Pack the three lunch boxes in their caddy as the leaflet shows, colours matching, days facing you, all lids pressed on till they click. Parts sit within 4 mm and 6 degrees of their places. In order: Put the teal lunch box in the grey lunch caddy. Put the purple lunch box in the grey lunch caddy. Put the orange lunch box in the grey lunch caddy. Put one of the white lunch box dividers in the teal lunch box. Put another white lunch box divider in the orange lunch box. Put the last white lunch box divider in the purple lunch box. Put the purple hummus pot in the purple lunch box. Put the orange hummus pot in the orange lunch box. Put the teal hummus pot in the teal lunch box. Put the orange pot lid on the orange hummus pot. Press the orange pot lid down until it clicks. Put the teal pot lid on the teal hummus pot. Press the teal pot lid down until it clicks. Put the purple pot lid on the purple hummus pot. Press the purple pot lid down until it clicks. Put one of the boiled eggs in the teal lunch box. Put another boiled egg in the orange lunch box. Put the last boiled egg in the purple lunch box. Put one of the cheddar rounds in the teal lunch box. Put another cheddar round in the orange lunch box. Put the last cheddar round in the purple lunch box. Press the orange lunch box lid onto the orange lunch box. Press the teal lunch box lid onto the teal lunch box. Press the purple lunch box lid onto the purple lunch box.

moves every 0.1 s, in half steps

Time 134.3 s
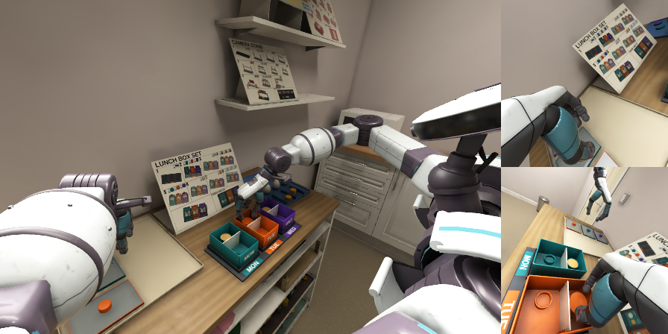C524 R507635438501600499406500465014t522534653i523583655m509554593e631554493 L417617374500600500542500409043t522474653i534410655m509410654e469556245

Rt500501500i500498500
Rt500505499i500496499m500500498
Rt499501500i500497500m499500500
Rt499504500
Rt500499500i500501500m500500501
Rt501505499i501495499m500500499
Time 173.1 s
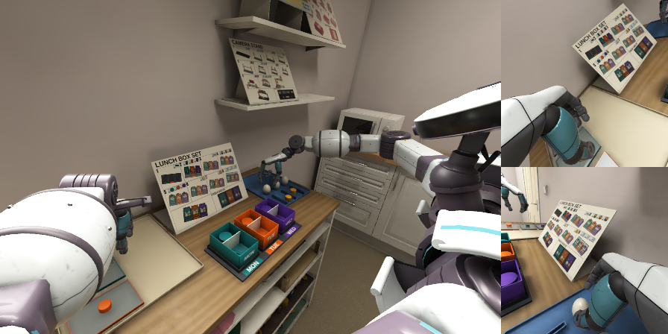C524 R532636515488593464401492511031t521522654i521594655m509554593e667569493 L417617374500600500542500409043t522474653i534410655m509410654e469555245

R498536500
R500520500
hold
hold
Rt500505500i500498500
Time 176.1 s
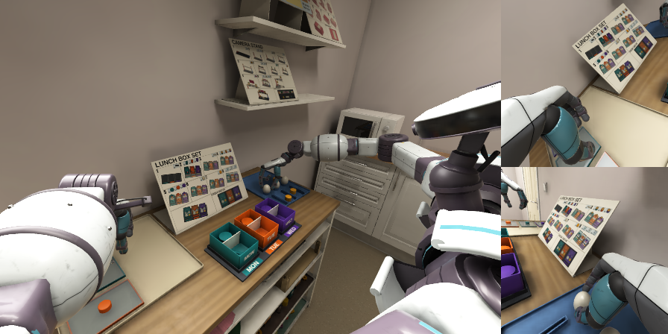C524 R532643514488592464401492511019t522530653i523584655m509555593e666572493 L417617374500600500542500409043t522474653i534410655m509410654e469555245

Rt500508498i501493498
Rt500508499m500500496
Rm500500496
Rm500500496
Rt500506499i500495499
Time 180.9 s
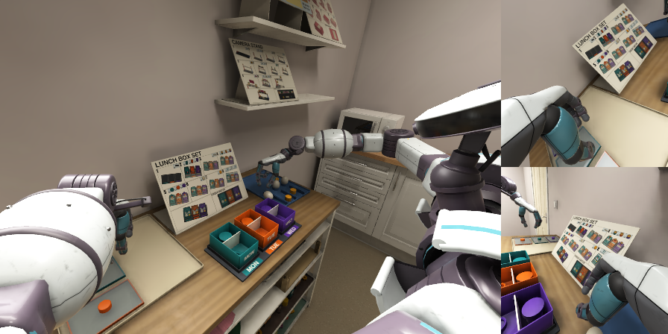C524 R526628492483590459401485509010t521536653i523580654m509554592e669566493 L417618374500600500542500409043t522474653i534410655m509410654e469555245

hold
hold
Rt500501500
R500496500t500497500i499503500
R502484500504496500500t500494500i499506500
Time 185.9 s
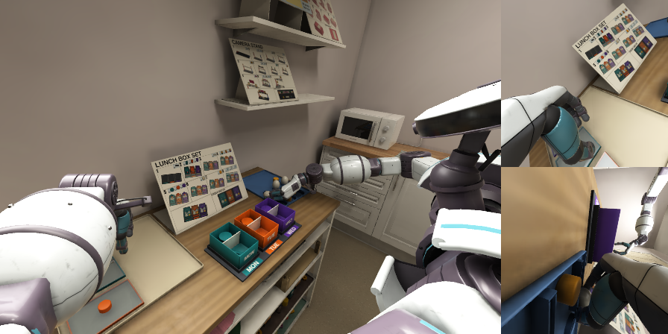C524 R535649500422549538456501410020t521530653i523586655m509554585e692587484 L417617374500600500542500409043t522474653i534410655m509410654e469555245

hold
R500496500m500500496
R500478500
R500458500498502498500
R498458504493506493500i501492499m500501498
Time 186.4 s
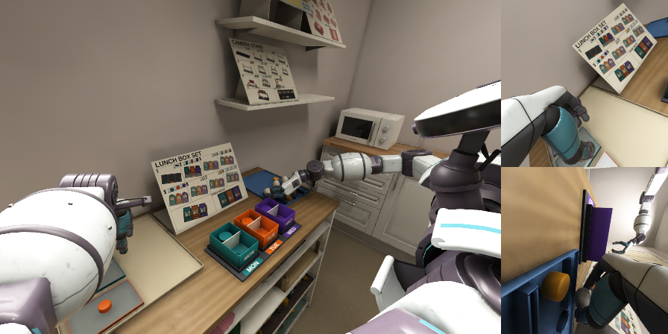C524 R535644500422550539456501410020t522530653i523586655m509554580e693585484 L417617374500600500542500409043t522474653i534410655m509410654e469555245

R495470506483512486500t500505499i500495499
R493482509474518477500t500503499i500497499m500501501
R491486513469522471500i500496499m500500503
R490486515465526468500t500505499i501495499
R490486517461528466500t500506499i501494499m500500501
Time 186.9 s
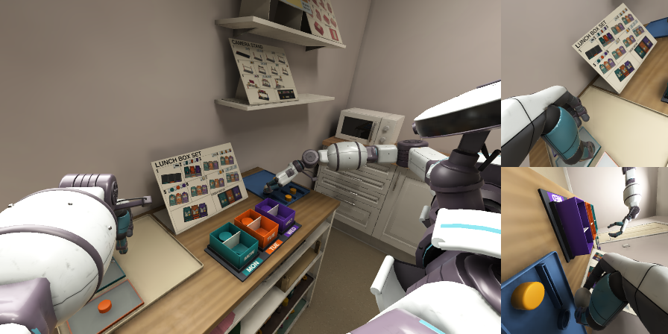C524 R534640503442573536440492420021t521529653i522586654m509555582e686575488 L417617374500600500542500409043t522474653i534410655m509410654e469555245

R490486519460530464500t500507499m500500499e446460520
R490488519458530463500i501493499m500501498e440462520
R490488519457528467500t501508499i501492499m500501498e444474516
R492490519455528471500m500501498e448484513
R494496521455528473500t501506499i501494499e449490511
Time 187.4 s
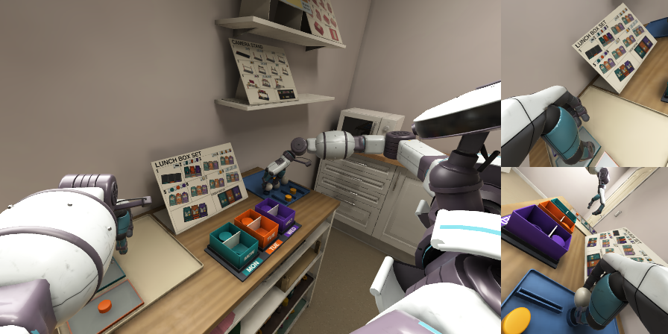C524 R533638507477596513419488443021t521530653i523586655m509556580e672568492 L417618374500600500542500409043t522474653i534410655m509410654e469555245

R494494523454528477500t500503499i500496499e453496509
R494498523452528479500i500497499m500499502e455504507
R495500524450528483500t500503500m500499504e461512506
R495500524449528487500m500499504e465516504
R499506524449528489500t500504500e474522501
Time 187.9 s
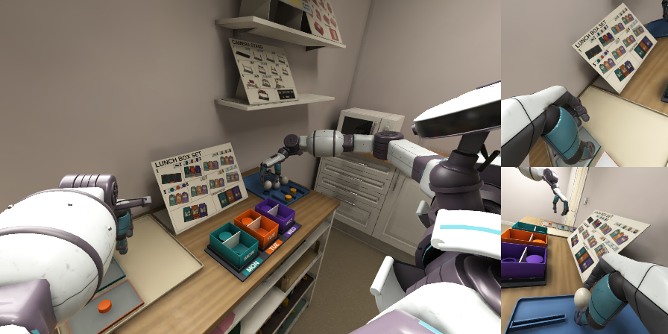C524 R533637512494594468404485476021t521529653i522586654m509555583e661569494 L417618374500600500542500409043t522474653i534410655m509410654e469555245

R499504524449528491500e478532500
R500506522450528493500m500500501e484552498
R500508520456526493500e490558497
R502508516464520494500t501505499i501496500e494548495
R501514508476514495500t501504499m500500499e496544496
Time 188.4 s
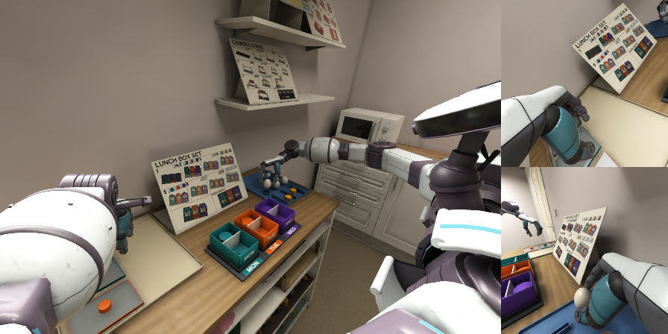C524 R532638516489575435401488503021t521529653i523587655m509555584e656581494 L417617374500600500542500409043t522474653i534410655m509410654e469555245

R500524504486508499500t500503499i500497499m501500500e497542494
R500522500494504499500i500496499m500500501e498528496
R500508500498502500500
hold
hold
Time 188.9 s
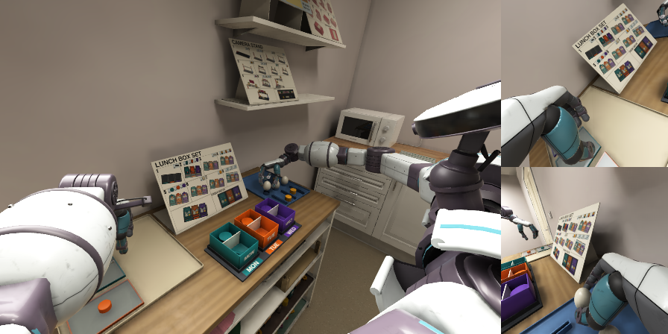C524 R532641516488573432401489506021t521529653i522586654m509555585e656587493 L417617374500600500542500409043t522474653i534410655m509410654e469555245

R504504498500510500500
R506510499500520500500
R506514499500522500500t501504500
R504514496500518500500t501505500m500500499
R502516498500510500500t501504500
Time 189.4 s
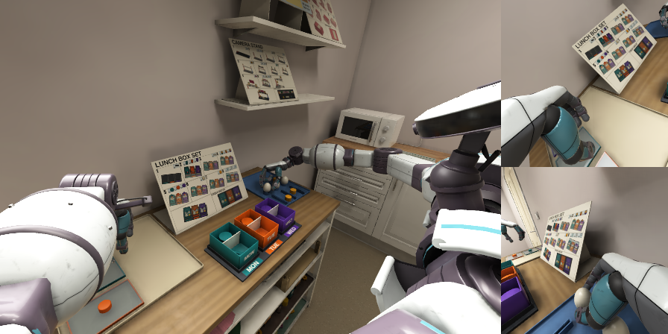C524 R533643516479573434403490520021t521529653i522586654m509555584e664587492 L417617374500600500542500409043t522474653i534410655m509410654e469555245

R500516500t500502500i500498500
R500512500t500501500i500499500m500500501
Rt500499500i500500499m500500501
Ri500501500
Rt500499500
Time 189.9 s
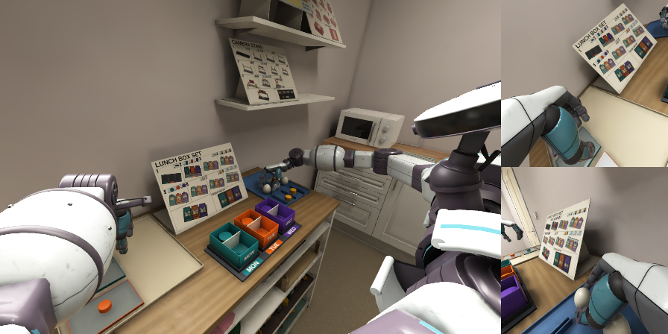C524 R533646515478573435403490521023t521528653i522588655m509555585e665588492 L417617374500600500542500409043t522474653i534410655m509410654e469555245

Rt500498500i500501500
Rt500496500i500503500
hold
Rm500500501
Rm500500504
R500498500502502500500m500500506
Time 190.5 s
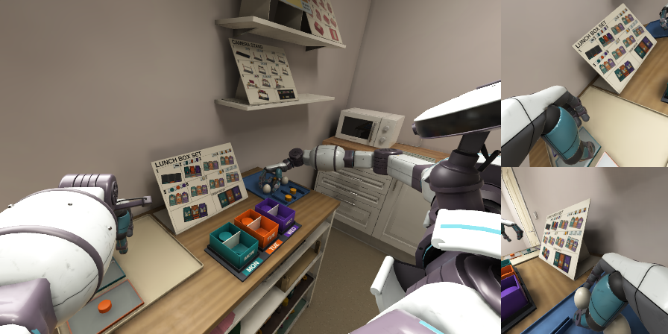C524 R533646515478573435403490521028t521524653i522591655m509555586e665588492 L417617374500600500542500409043t522474653i534410655m509410654e469555245

R500496498512502499500m500500506
R500494496522502498500
R499492494528504499500m500500502
R501490494532504499500e530466499
R501492494530504499500
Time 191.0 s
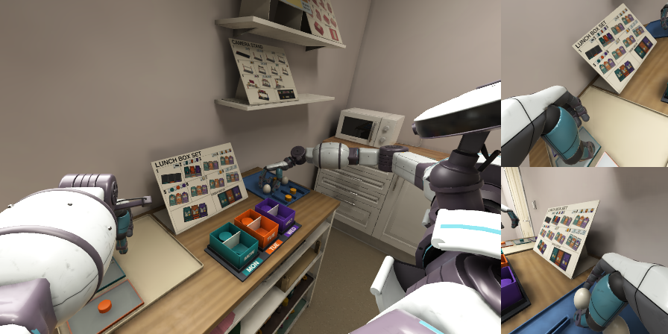C524 R533645515477584451403486522028t521524653i522591655m509554592e671583491 L417617374500600500542500409043t522474653i534410655m509410654e469555245

R500492496526504499500
R500498498516502500500
hold
R500500500502500500500
hold
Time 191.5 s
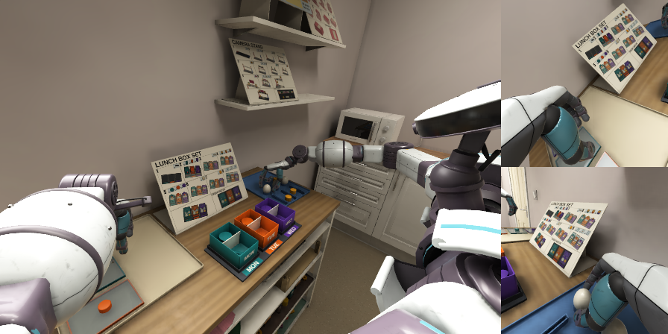C524 R533645515476590463404483521028t521524653i522591655m509554592e674579491 L417618374500600500542500409043t522474653i534410655m509410654e469555245

hold
hold
R498498498t501503500i500498500
Rt500506500i500495500
Rt500509500i500492500
Rt500505500i500495500
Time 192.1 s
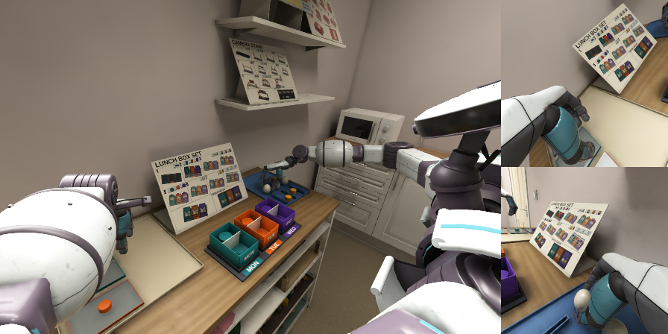C524 R533644515476590463404483521021t521529654i522587655m509554592e674579491 L417617374500600500542500409043t522474653i534410655m509410654e469555245

Rt500501500i500499500
Rt500504499i500496499
Rt501508498i501493498m500500496
Rt501510498i501491498
Rm500500496
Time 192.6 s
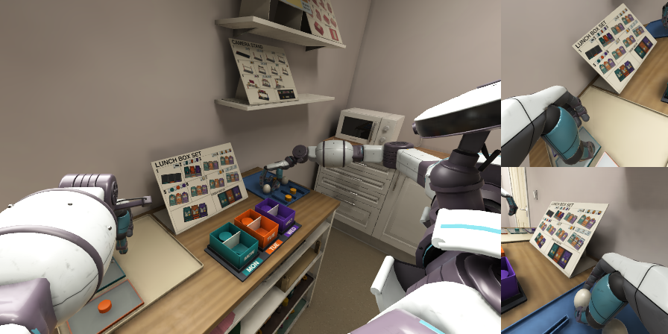C524 R533644515476590463404483521019t522530653i522586654m509555589e674579491 L417617374500600500542500409043t522474653i534410655m509410654e469555245

R500500500m500500496
Rm500500496
Rm500500496
hold
R500496500m500500496
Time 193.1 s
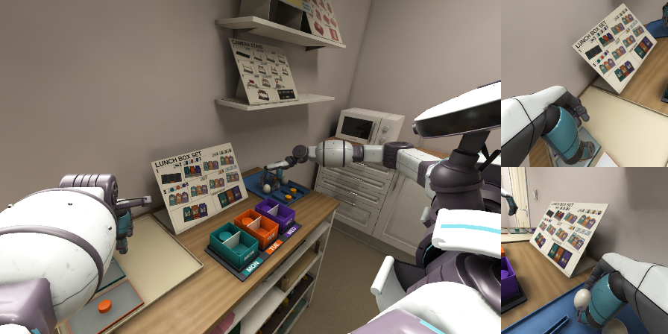C524 R533644515476590463404483521019t522530653i522586654m509555583e674579491 L417617374500600500542500409043t522474653i534410655m509410654e469555245

R500476500
R500454498m500500497
R497448488m500501498
R491454471
R481464448e502476502
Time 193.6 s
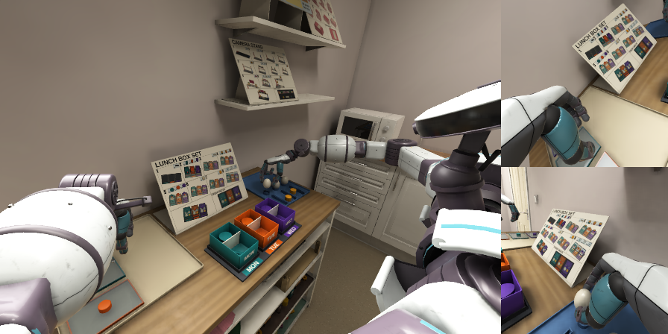C524 R532634512476590463404483522020t521530653i522586654m509556579e675576491 L417617374500600500542500409043t522474653i534410655m509410654e469555245

R476474425498496500500e500478502
R468476404e498480502
R463474390500496500500e492480503
R462472383500494500500e485480505
R464474382500494500500e477480506
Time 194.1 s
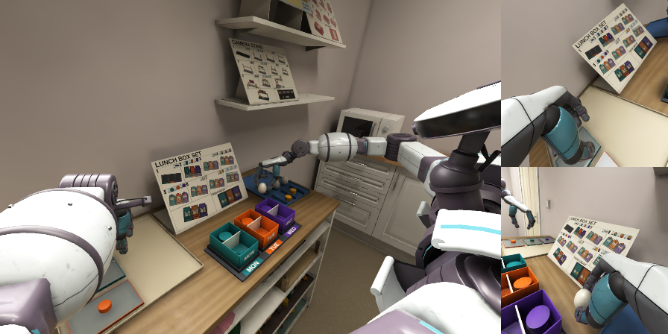C524 R523627483478590462403484518020t521530653i522586654m509556579e673570492 L417617374500600500542500409043t522474653i534410655m509410654e469555245

R462474381500494502500e469476507
R464480382500494502500
R464482382500494500500
R462486381
R462490381498494500500e439486508
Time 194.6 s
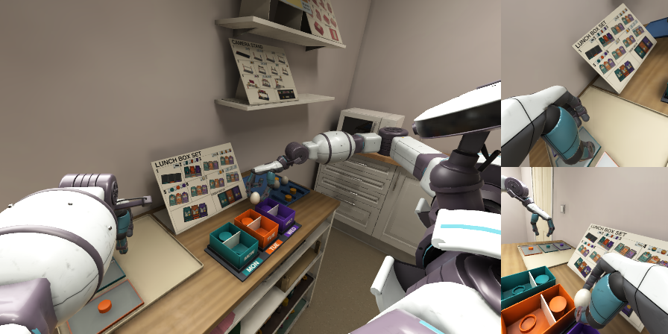C524 R514622451479590462402483514020t521530653i522586654m509556579e663565494 L417617374500600500542500409043t522474653i534410655m509410654e469555245

R462492381498494502500e437486507
R462494381500494502500
R464498380500494500500
R464500380
R464502382498496500500e412516497
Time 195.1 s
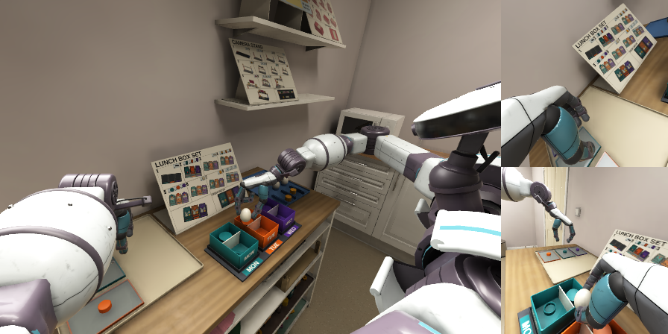C524 R505622420481590461402483509020t521530653i522586654m509556579e643565495 L417617374500600500542500409043t522474653i534410655m509410654e469556245

R467504394500496502500e416516493
R471502409500496502500
R479510429
R485518450500498500500
R493536471
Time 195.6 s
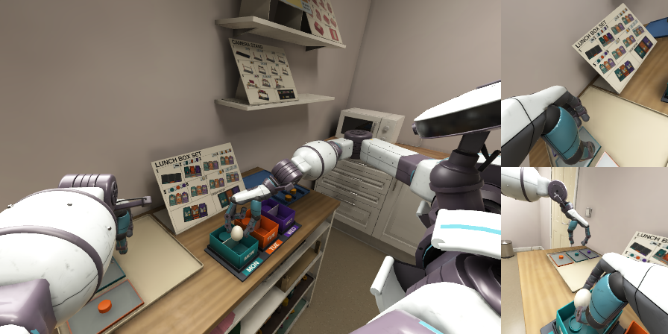C524 R499625400482590460402483507020t521530653i522586654m509556579e624570492 L417617374500600500542500409043t522474653i534410655m509410654e469555245

R497552488500498502500e488536495
R500558496
R500548500
R500530500
R500510500
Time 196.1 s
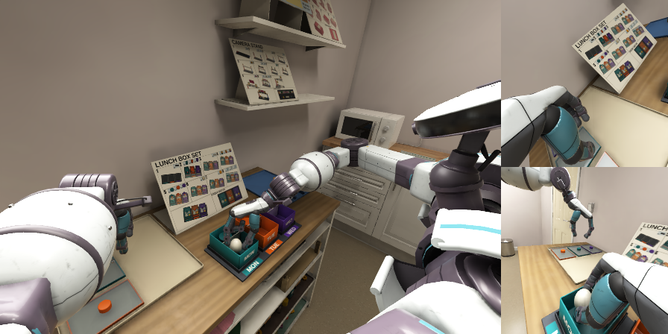C524 R498636399481590460402482506020t521530653i522586654m509556579e623579492 L417617374500600500542500409043t522474653i534410655m509410654e469555245

hold
hold
R500514500
R500528502
R500534502
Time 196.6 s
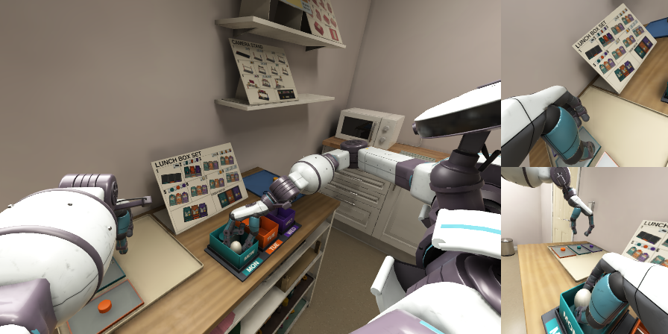C524 R498640399481590460402482506020t521530653i522586654m509556579e623582491 L417617374500600500542500409043t522474653i534410655m509410654e469555245

R500530500e498514498
R500518498e496506498
R500506500
hold
hold
R500500500
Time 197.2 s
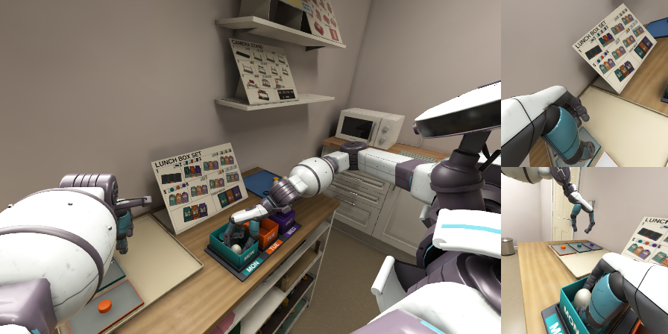C524 R499643399481590460402482506020t522530653i523585654m509556579e623583491 L417617374500600500542500409043t522474653i534410655m509410654e469555245

hold
hold
hold
R500500500
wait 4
R500502500t500504499i500496499
R498504500t500499500i500501500
hold
